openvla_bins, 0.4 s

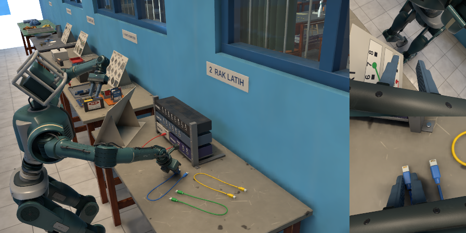R 8 278 1688, 40 53 74, 79 21 -58, 13. L -469 -128 1925, -21 95 -21, -91 -12 39, 34. Base. Camera 1742, -7 -91 -41

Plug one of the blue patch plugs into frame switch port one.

127 125 127 128 129 128 0 128 128 128 128 128 128 78 128 128 128
